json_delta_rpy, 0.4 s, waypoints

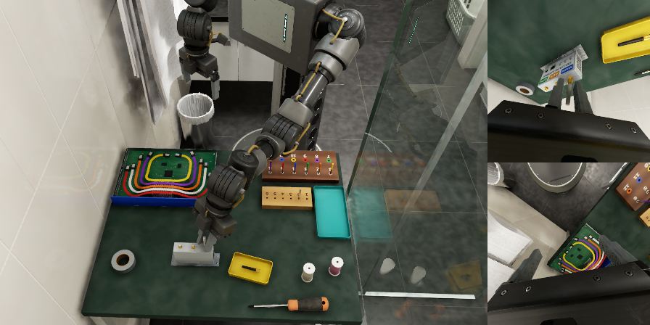R 456 12 236, 0 0 -100, 0 100 0, 110. L 778 330 93, 39 -6 -92, 14 99 -1, 20. Camera 1111 763 1077, -47 -42 -77, -66 75 0

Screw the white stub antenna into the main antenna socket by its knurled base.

{"right": {"position": {"x": -0.1, "y": -0.2, "z": 0.1}}, "left": {"position": {"x": 0.2, "y": 2.9, "z": -0.8}, "rotation": {"roll": 0.3, "pitch": 0.4, "yaw": 40.3}}}
